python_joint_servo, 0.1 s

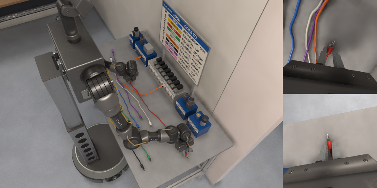R joints 7 21 10 75 -6 -81 80, 445 -553 15, 2 -33 -94, -100 -6 0, 13. L joints 10 8 -48 92 29 -103 117, 381 135 19, -3 19 -98, 99 16 0, 21. Torso joints 936. Base. Camera -51 -906 1437, 26 51 -82, 89 -45 0
right.servo_j([0.128, 0.375, 0.183, 1.316, -0.112, -1.420, 1.396])
right.gripper.move(0.013)
left.servo_j([0.171, 0.140, -0.842, 1.606, 0.508, -1.805, 2.041])
left.gripper.move(0.021)
torso.move(0.936)
base.move(0.000, 0.000, 0.000)

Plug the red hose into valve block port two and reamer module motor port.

right.servo_j([0.128, 0.375, 0.182, 1.311, -0.112, -1.415, 1.396])
right.gripper.move(0.000)
left.servo_j([0.228, 0.140, -0.938, 1.537, 0.501, -1.840, 2.120])
